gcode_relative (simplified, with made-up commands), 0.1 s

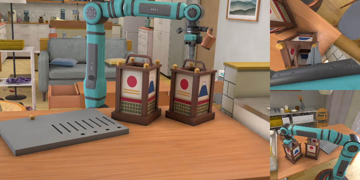R 484 333 282, 0 0 -100, -54 84 0, 0. Camera 1846 -696 519, -86 45 -24, 46 89 3

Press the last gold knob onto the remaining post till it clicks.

G91 G1 X-0.1 Y-2.7 Z10.5 A0.0 B0.0 C0.0 S5.0
